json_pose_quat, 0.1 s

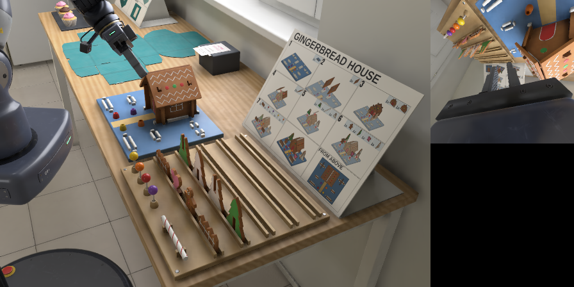R 318 269 171, 61 -32 -72, -14 86 -50, 22. Base. Camera 578 -691 620, -6 82 -57, 100 8 1
{"arm": {"position": [0.318, 0.269, 0.171], "rotation": [0.299, -0.149, 0.916, -0.224], "gripper": 0.022}, "base": [0.000, 0.000, 0.000]}

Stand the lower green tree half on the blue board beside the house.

{"arm": {"position": [0.333, 0.251, 0.169], "rotation": [0.274, -0.076, 0.936, -0.207]}}
